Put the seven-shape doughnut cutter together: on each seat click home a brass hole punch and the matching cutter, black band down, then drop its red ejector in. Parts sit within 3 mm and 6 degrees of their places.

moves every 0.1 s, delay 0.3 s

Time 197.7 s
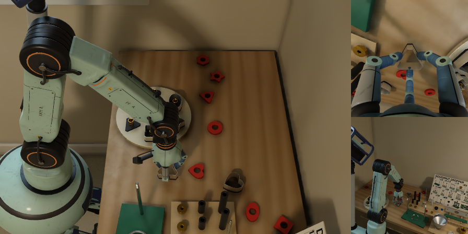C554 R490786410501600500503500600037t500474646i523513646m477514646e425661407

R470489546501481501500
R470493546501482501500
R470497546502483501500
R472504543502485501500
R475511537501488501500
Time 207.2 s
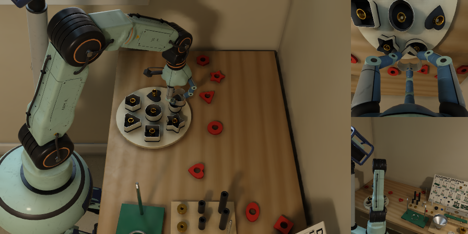C554 R495777473501600499546500589040t500473646i524514646m475514646e443668422

R475516517
R485517509
R494511503
hold
R500500500500501500500
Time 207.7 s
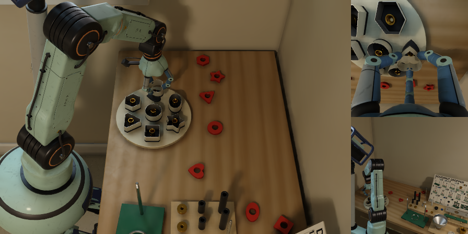C554 R479784485501600500549500587040t500473646i524514646m475514646e442668427

hold
hold
hold
R501502499
R501504500
R500505500
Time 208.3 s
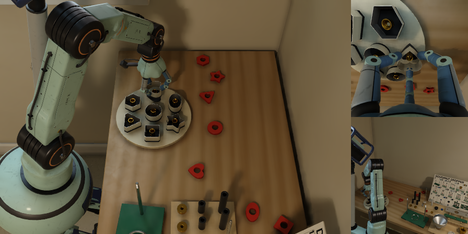C554 R478785485500600500550500587040t500473646i524514646m475514646e442668427

R500505500
R500505500
R500505500
R500505500
R500505500
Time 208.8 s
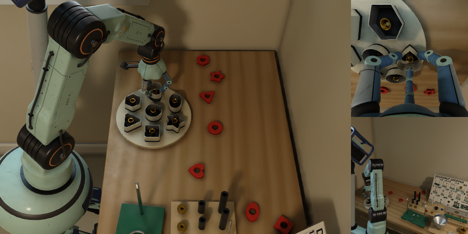C554 R478788485500600500550500587040t500473646i524514646m475514646e443669429

R500505500
R500505500
R500505500
R500506500
R500508500
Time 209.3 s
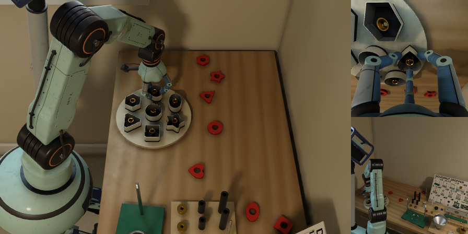C554 R478790485500600500550500587040t500473646i524514646m475514646e444670430

R500510500
R500511500
R501500501
R501500500
hold
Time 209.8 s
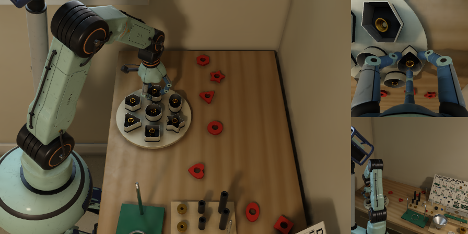C554 R478791485501600500550500587040t500473646i524513646m476514645e445670430

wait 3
R500500499t500519493i477488489m522487490
Rt500508497i490495496m510494496
R500499500t500499500i501500500m499500500
R501496500t500497500i502501500m498501500
R504486501t500495500i503502500m497502500
R510477504500499500500t500500499i499500500m500500499
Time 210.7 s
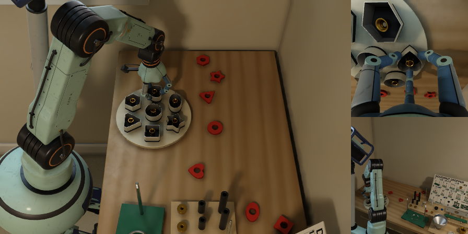C554 R478791485500600500550500587042t500472646i525514646m474515646e444670430

R525479512500498500500t500496500i504502500m496502500
R541486520500497500500t500495500i505503500m496502500
R548493524500496500500m496502501
R550497524500495500500m497502501
R549500523500494500500t500499500i501501500
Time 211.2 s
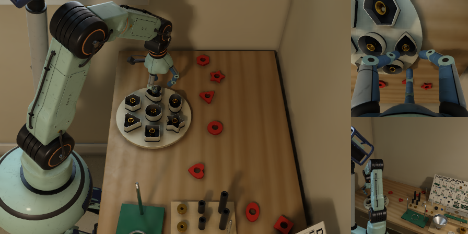C554 R489782490500600500547500588052t500466646i530516646m471517646e446671431

R550502524500494499500
R550504524500495499500
R549505524500495499500
R547507522501496499500
R542510520501497499500
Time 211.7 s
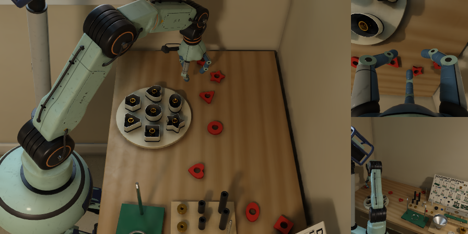C554 R516781504499600499538501592058t500463646i532518646m468519647e462686445

R531512515500498499500
R520513510
R510508505
hold
hold
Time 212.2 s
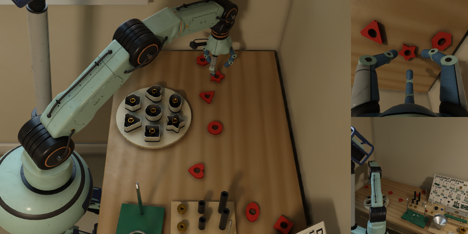C554 R536787513499600499533501594058t500463646i532518646m468519647e474707456

hold
R499503499
R498506497
R498510497
R499513498
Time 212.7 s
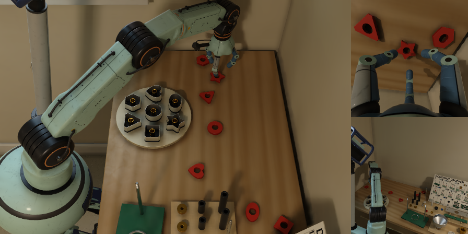C554 R537788513500600500533500594058t500463646i532518646m468519647e474707456

R499516498500499500500
R500517499t500505500i495497500m505497500
R500515500t500511500i490494500m510494500
R500511500t500511500i490494500m510494500
R500506500t500501500i498499499m502499499
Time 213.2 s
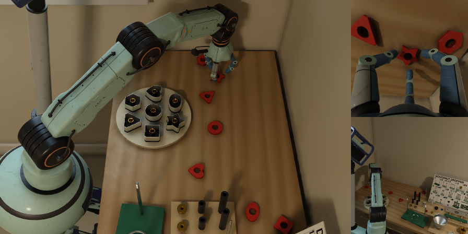C554 R536795512500600500532500595056t500464646i531518646m469518647e475708456

Rt500503499i495497498m505497498
Rt500504498i493496497m507495497
hold
Rt500505499
Ri496496499
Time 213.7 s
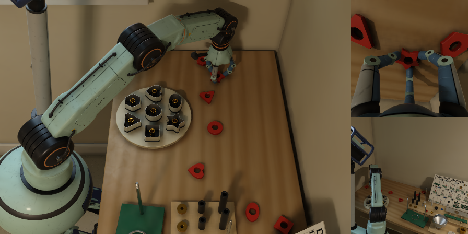C554 R536798512500600500532500595041t500471646i524514646m476514646e475709456

R500502499
R497494495
R493484489
R485479478
R478481467t500506498i497495499m504496499
R474483461500500500500
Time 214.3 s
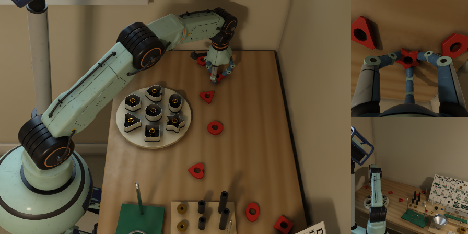C554 R535795510500600500532500595039t500471646i523514646m477514646e474705454

R473486460
R473489460
R473490459m503495498
R472491459
R471492458
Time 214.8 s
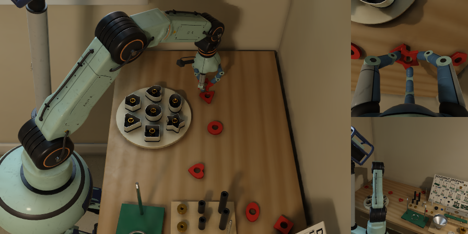C554 R521786489501600500532499595039t500471646i523513646m477514646e463683438

R473493459
R474495460
R474497461
R477500466
R483504475i498495498m502495499
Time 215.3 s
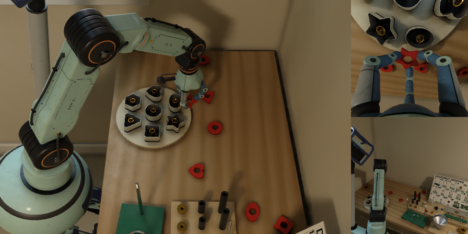C554 R506782466501600501532499595039t500471646i523513646m477513646e448670422

R490507484
R495506493
R499502498
hold
hold
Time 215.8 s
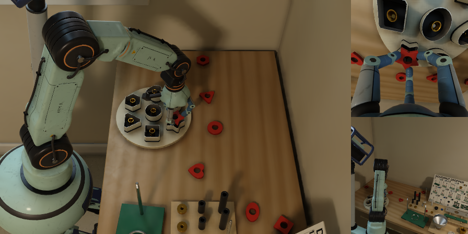C554 R498784454500600500533500595039t500470646i523513646m477513646e442666416

R500503501499499501500
R501506502498499502500
R501507502
R501506501499500502500
R500504501
R500503500
